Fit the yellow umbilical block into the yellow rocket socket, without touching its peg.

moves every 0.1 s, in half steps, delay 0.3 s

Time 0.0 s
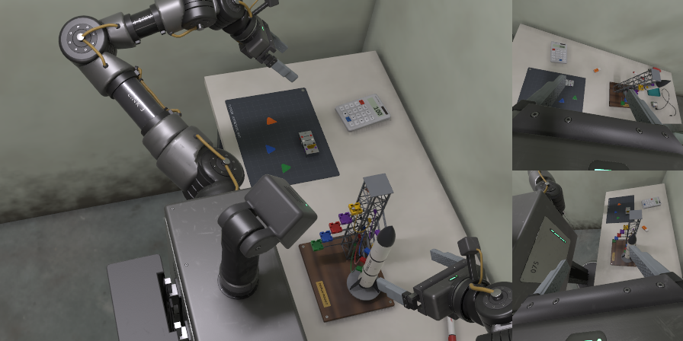C556 R581758372458565563586505551110e617751275 L537784514574568496514478404110e429751490

hold
B497500502
B488500506
B476500512
B465499518
B454499524
L489498498 B445499528
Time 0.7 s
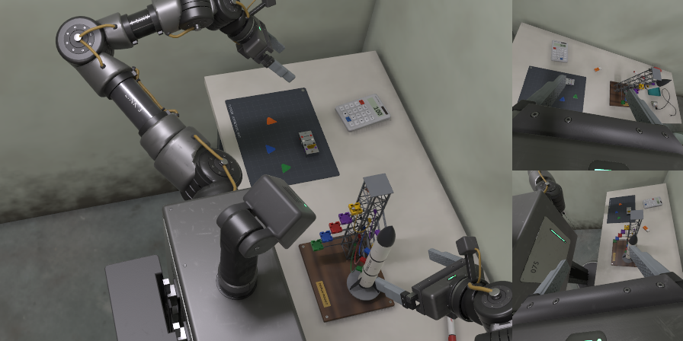C556 R578759372457565563585506553110e614751276 L532784513573568497516478404110e422751487

B439498529
B433498534
B431498534
B430498534
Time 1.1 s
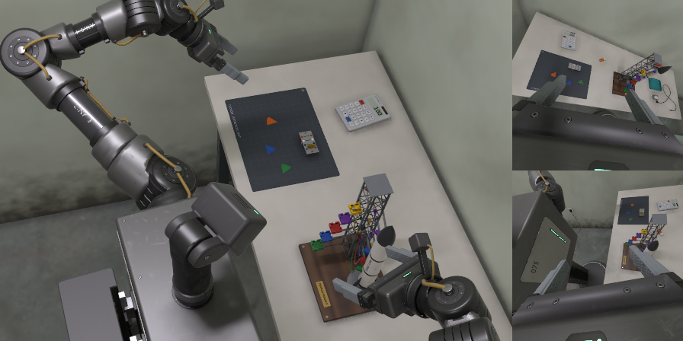C556 R555758372452565559581505559110e600751279 L498784509574568502523478405110e392751475

L499498498 B432498535
R500500500 B437498532
B444498528
B453499523
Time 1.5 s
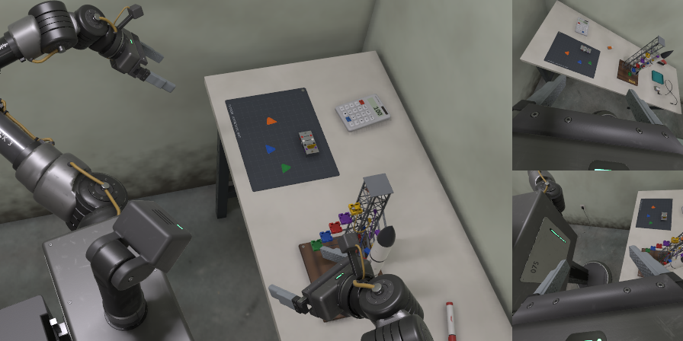C556 R526758368447565554574505567110e580751281 L456784499573568510532478408110e355751455

B462499518
R507502500 L508500501 B474499512
B486500507
hold
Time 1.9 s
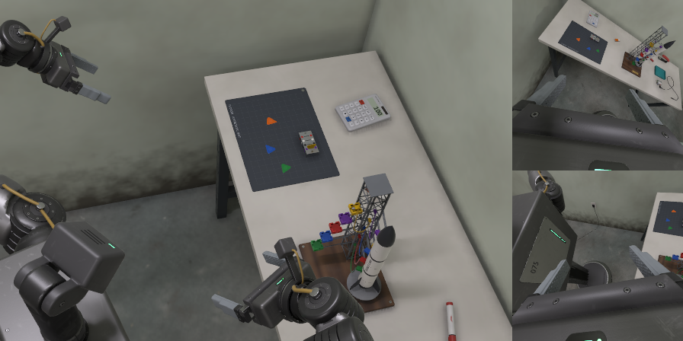C556 R506758364443565550569505572110e566751281 L426784490572567515539478410110e329751438

hold
L507502503
hold
hold
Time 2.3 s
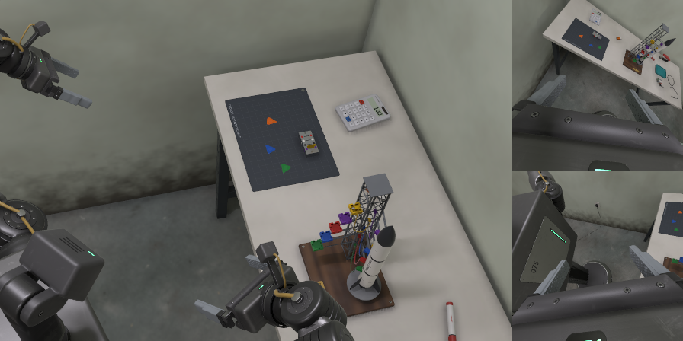C556 R503758363443565550569505573110e564751280 L423784488572568516540478411110e325751436

R496498498
hold
hold
R513516508503504498500 L525506494502500499500
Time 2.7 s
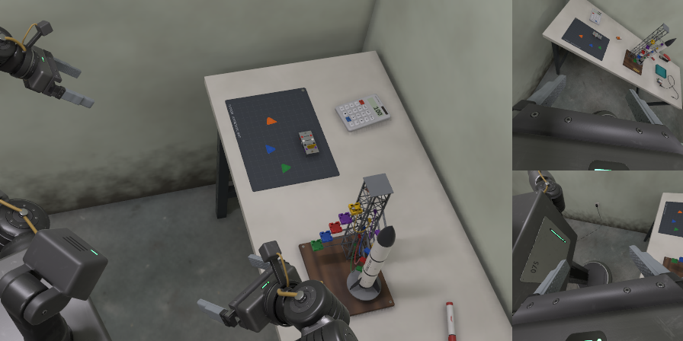C556 R503758363443565550569505573110e564751280 L422784488572568516540478411110e325751436

R522534516506506495500 L548512488502500496500
R536556526510510493500 L578520478504502495500
R546570533511514492500 L597526474504502492500
R551578537513516491500 L609528470506502491500
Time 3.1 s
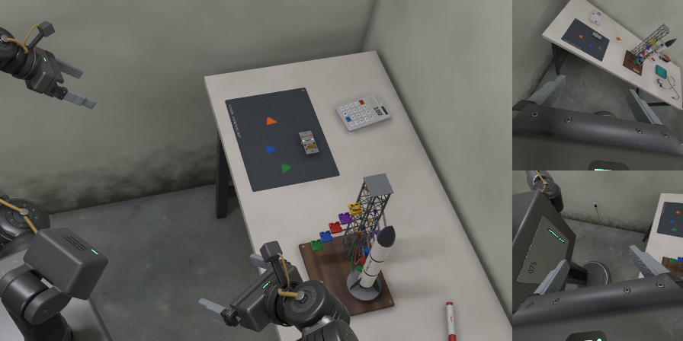C556 R505761365444565552570503571110e565753280 L427785487573567516540478411110e326752438

R552578539513516491491 L611528469506502491492
R552576539515516489500 L608528469506502491500
R552574539515518489480 L605530468506502491482
R552574539515518489500 L604530467506502491500
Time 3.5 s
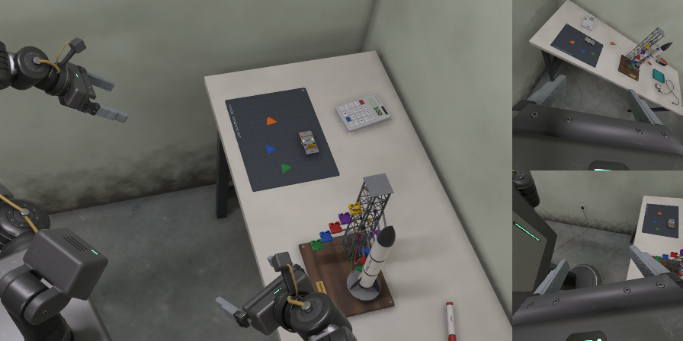C556 R514775372454563562576493564110e567763278 L447790482576562517537479410110e334756452

R555574539516520488483 L609530466506502491490
R555574539516520488500 L609528466506502491500
R555574539515520487488 L606530466505502489490
R555572542517520486500 L605530464507502490500e654606566
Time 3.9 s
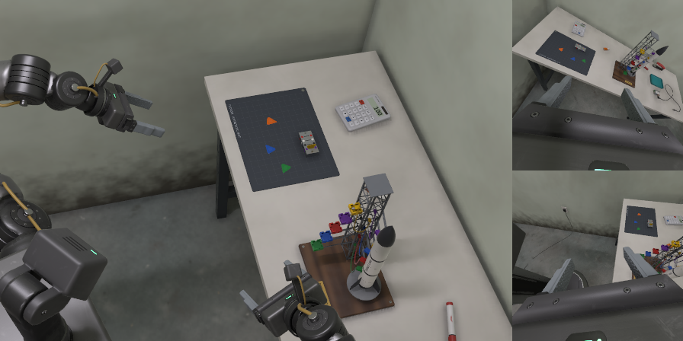C556 R524790379466559573582481554079e568775276 L467796476580557519535481408082e352766471

R555570542517522486489 L605530464507502490490e648578544
R555568542519524486500 L605528461507502490500e637556529
R558566542519524486489 L605530461507500490490e631550517
R558562542521524485500 L604530462507500490500e624552504
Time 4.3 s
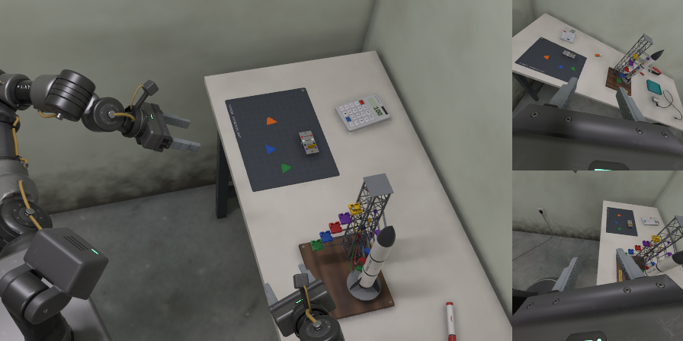C556 R535804388481553583586469540056e568788276 L488802469584551519532482407062e381787485

R555560542520524483489 L604532462507502490490
R552556541520526483500 L604532462507502490500
R549550541518526484489 L604532462509500489490
R547542538518526484500 L604530462508500487500
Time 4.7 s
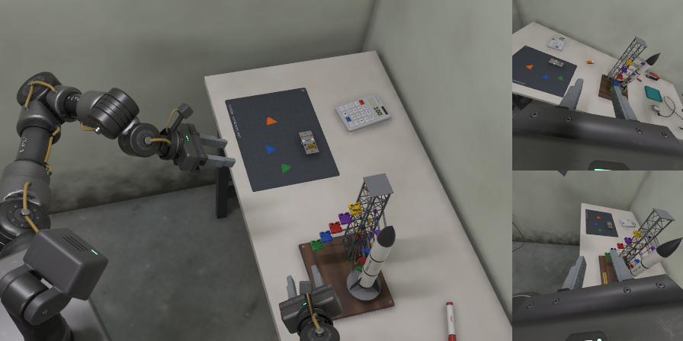C556 R546817396500543590587456521033e564805276 L509808462587544521530485406042e405797487

R545538534518526484500 L602532461508502487500
R542532534520526483500 L601532462509502486500
R540528535520526483500e454582521 L602530463511502485500e548616426
R538522532520526483500e452574530 L601530466511500485500e544606421
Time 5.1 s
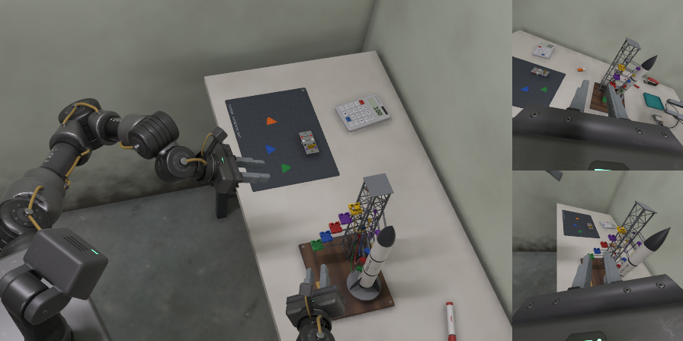C556 R555826403519531593584446501022e558822278 L530814454591536522528487405032e423814480

R537518530518526484497e455564537 L603530468512500482497e547586422
R534512530518526484500e486520542 L602530471513500481500
R530508528518526484500e526460553 L598524476516498478500
R526500523517524486500e543428560 L587518484516498478500
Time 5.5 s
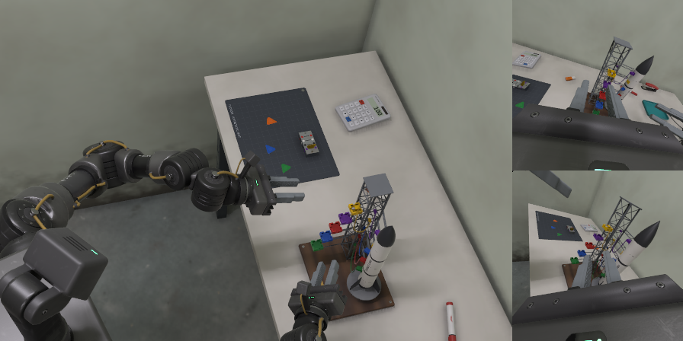C556 R562831410537517591577439481022e549836283 L550820447594526522525491404032e434834465

R522498516513520488500e536432563 L571514493515498479500
R515496511509514491500e521456549 L548506502513498483500
R507496507505510494500e510474537 L531502505509498486500
R505496504e502490520
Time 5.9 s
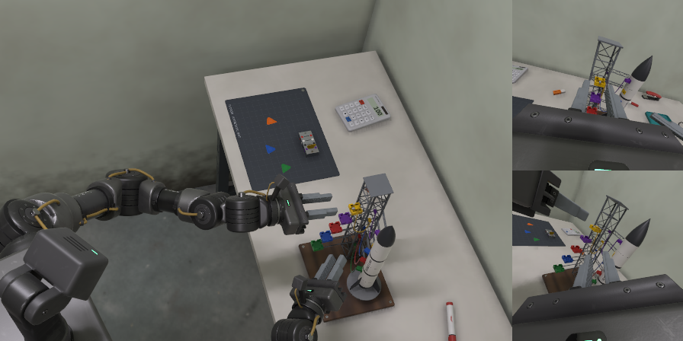C556 R567832414551504586567435463019e554827294 L568824443596512524525497403029e445840454

R501496502502502499500e500496510 L504500505
L498498504502500499500
hold
hold
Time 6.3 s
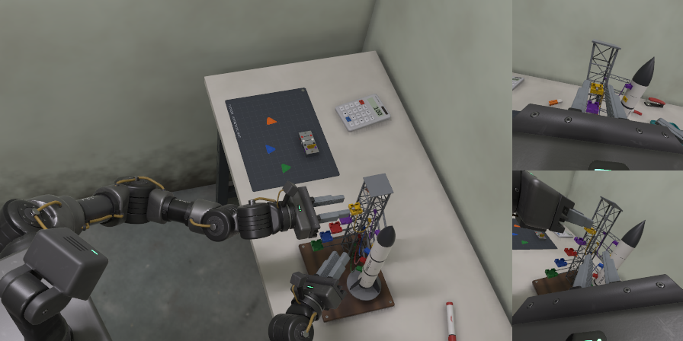C556 R569832415555500584563434459019e556823298 L572824443597506525525500403029e448841452

L500500500
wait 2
L508500501500500500497
L517502500
L527502500
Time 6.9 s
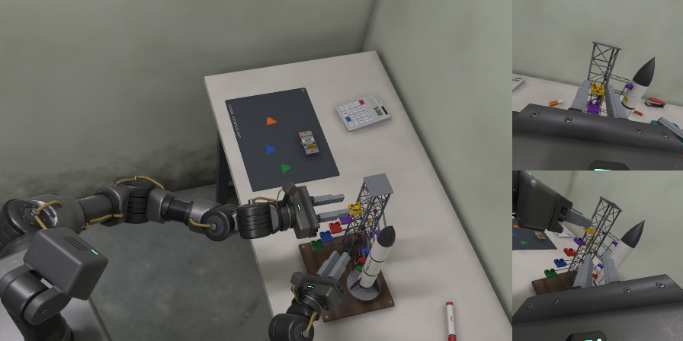C556 R569832415555500584563434459019e556823298 L572824443597505525525500403029e448841452

L530504501500500500497
L525504504
L518506504500500500497
R498500501 L510504503
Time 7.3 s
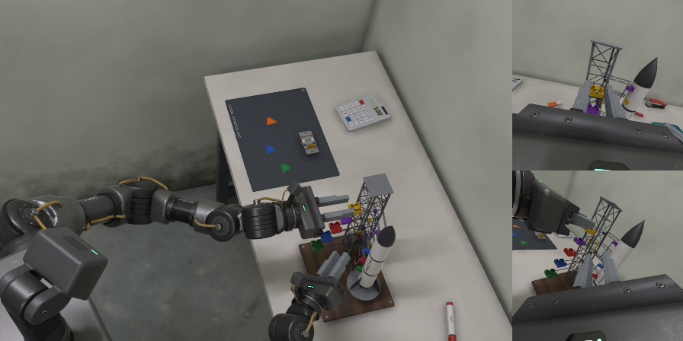C556 R569832415555500584563434459019e556823298 L576824443597505525525500403023e451840450

L506504501
hold
L502502499
hold
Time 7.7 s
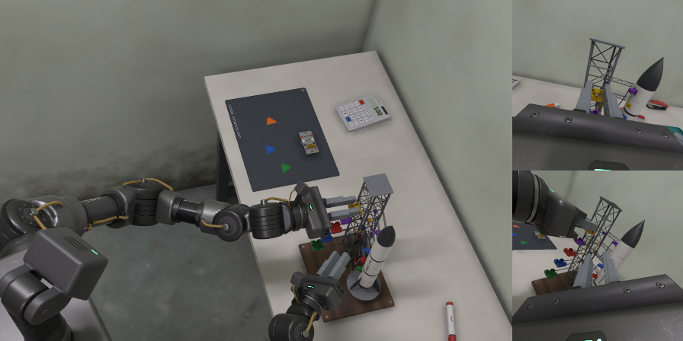C556 R569832415555500584563434459019e556823299 L579825444597505525525500403020e453839450

L502502499500500500497
hold
L500502500500500503497
hold
L500502500500500500497
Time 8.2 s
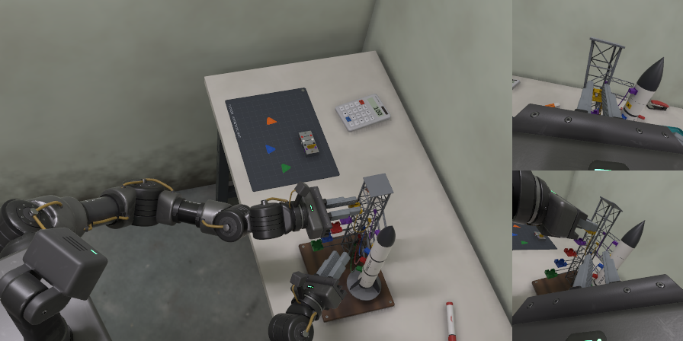C556 R569832415555500584563434459019e556823299 L579825444597505525525500403017e453839449

hold
L500502500500500500497
hold
hold
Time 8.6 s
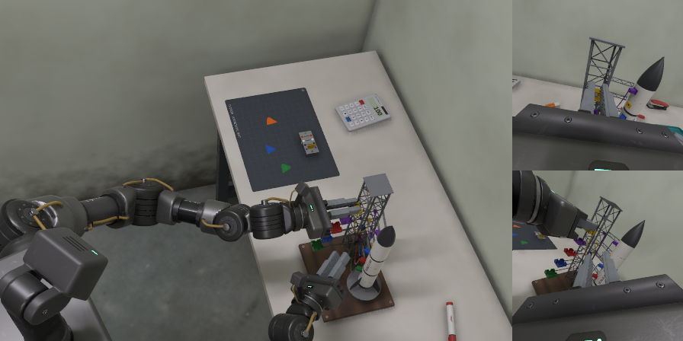C556 R569832415555500584563434459019e556823299 L579826444597505525525500403011e453839449

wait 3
L500496500
L500492500
L498484497
L497482492500502503500
L493486480501508509500
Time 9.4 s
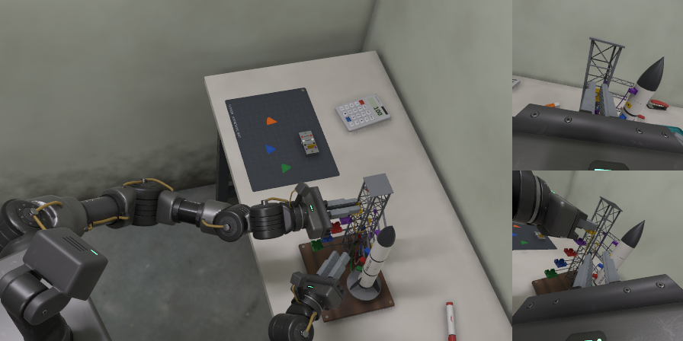C556 R569832415555500584563434459019e556823299 L579825444597506525525500403009e453839450

L489492471503516518500
L487500465505522524500
L489502468505526528500
L493506470505528531500
